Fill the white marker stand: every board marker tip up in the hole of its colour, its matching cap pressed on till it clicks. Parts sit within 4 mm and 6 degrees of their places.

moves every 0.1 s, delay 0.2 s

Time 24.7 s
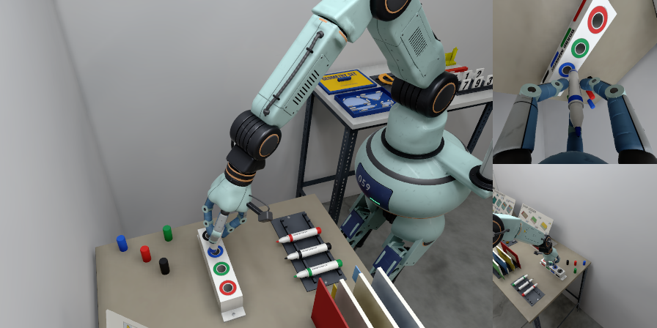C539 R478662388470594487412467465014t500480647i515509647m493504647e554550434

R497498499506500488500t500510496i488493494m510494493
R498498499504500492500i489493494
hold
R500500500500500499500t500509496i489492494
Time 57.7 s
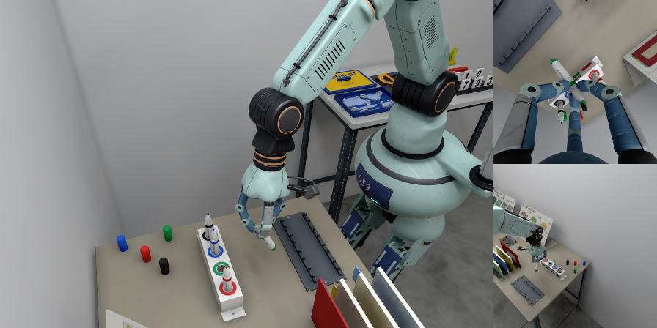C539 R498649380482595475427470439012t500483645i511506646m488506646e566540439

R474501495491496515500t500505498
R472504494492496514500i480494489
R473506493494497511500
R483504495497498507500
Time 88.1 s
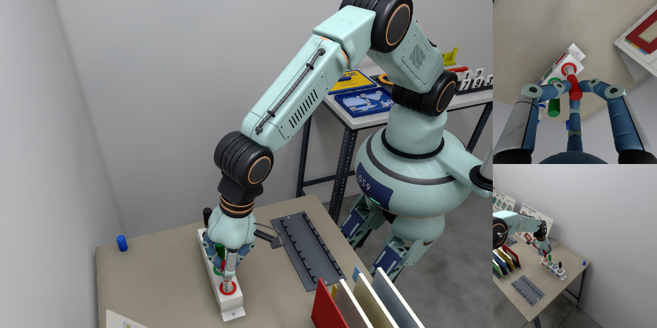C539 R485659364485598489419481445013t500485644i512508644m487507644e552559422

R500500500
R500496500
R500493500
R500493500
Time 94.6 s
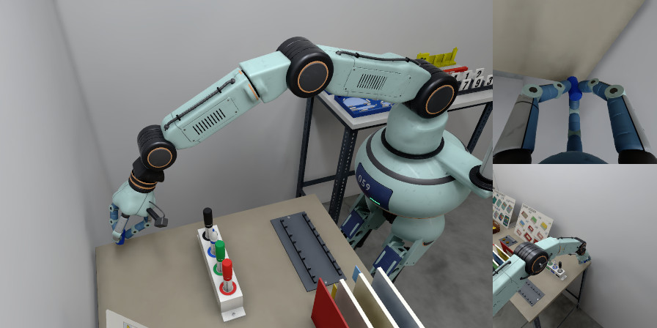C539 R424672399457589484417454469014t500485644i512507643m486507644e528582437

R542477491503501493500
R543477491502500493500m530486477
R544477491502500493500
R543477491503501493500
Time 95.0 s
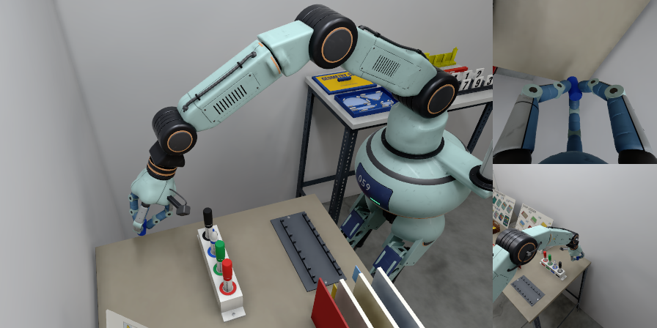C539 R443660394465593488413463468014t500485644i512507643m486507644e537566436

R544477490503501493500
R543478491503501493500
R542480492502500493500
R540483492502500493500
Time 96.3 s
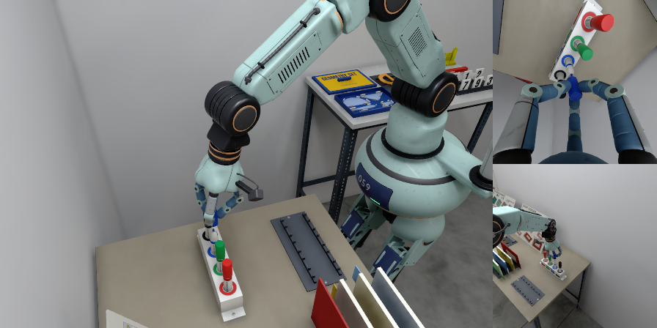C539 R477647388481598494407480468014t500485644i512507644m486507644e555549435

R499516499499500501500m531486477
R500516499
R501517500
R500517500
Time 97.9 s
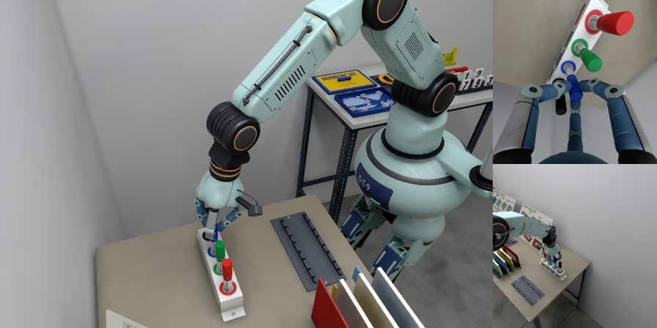C539 R477657387481598494408479468013t500485644i512507644m487509644e552552433

hold
hold
R500506500t500511494i484491490m516491490
R500510500t500500499i499500500m501500500
R500508500t500498500i502501500m498501500
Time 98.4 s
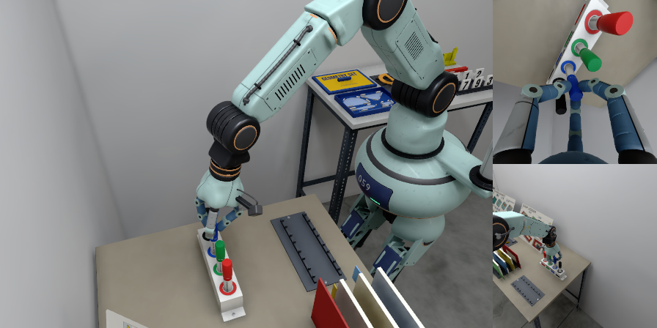C539 R477658387481598494408479468014t500485644i513507644m487508644e552552433

Rt500497500i503502500m497502500
Rt500494501i507504501m495503501
Rt500491502i509505502m492504502
Ri507504502m494503502
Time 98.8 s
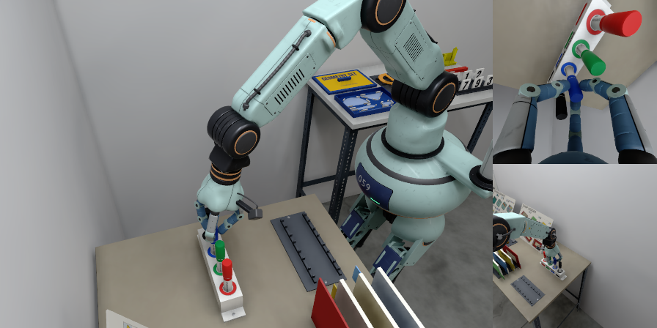C539 R477660387480598494408479468021t500481644i516509644m484510644e551553433

hold
Rt500498501m498501501
hold
R500498500
R500488500
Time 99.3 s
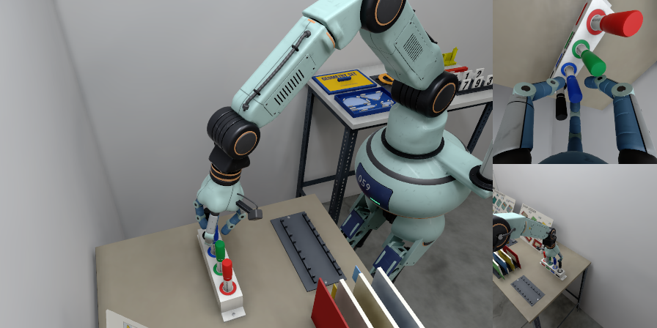C539 R477660387480598494408479468036t500474647i522513646m478513646e551553433

R501477501t500494500i506503500m494503500
R507468505t500491500i508505500m492504500
R515464509
R525466515
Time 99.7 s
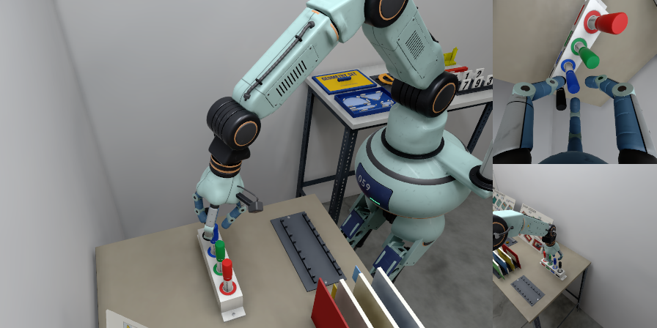C539 R478651388480598494408479468045t500469647i526515646m474515647e555549435

R532470520m498501500
R531475519
R525480516
R514489509
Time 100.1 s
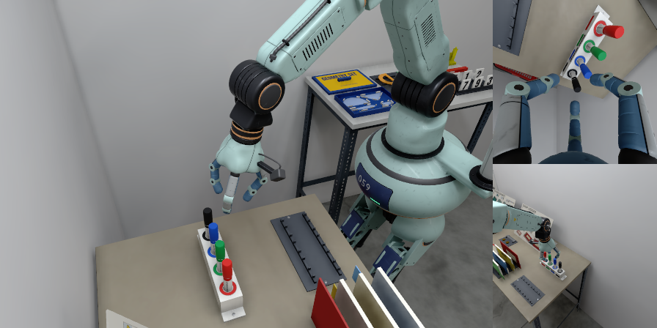C539 R490637396480598493408479468055t500465647i530518646m470518647e567537443

R505497503
R500501500
hold
hold
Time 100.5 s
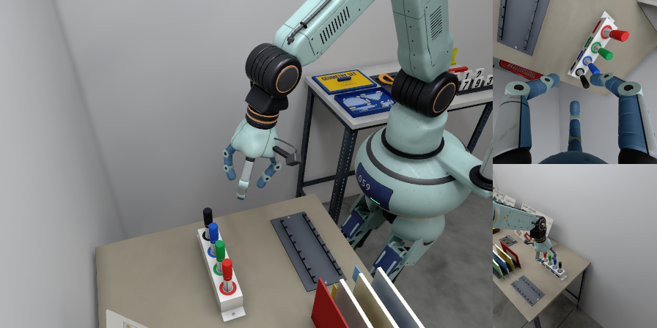C539 R494635398480598493408479468055t500465647i530518646m469518647e571535446

hold
hold
hold
hold
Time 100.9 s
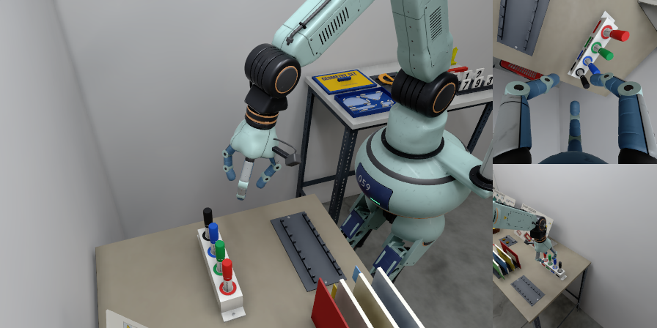C539 R494635398480598494408479468055t500465647i530518646m469518647e571535446

hold
hold
hold
hold
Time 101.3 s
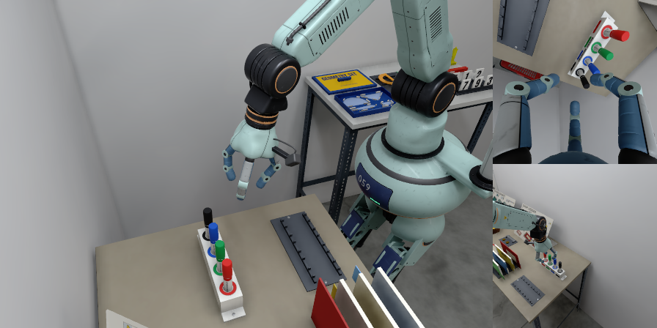C539 R494635398480598494408479468055t500465647i530518646m469518647e571535446

done
